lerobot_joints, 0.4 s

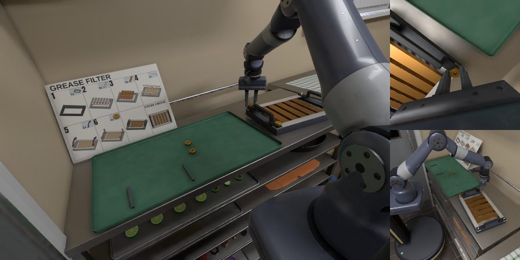R joints 5 56 57 0 66 -160, 642 -49 56, 1 1 -100, 43 90 1, 23. Torso joints 532. Base. Camera -83 298 417, 85 -9 -52, -17 -98 -10
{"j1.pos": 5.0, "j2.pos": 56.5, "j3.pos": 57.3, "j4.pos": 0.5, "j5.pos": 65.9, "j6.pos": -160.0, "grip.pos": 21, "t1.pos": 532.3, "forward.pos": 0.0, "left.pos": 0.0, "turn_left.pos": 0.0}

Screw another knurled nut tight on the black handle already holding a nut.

{"j1.pos": 4.9, "j2.pos": 56.4, "j3.pos": 57.4, "j4.pos": 0.1, "j5.pos": 65.7, "j6.pos": -112.6, "grip.pos": 11, "t1.pos": 532.3, "forward.pos": 0.0, "left.pos": 0.0, "turn_left.pos": 0.0}
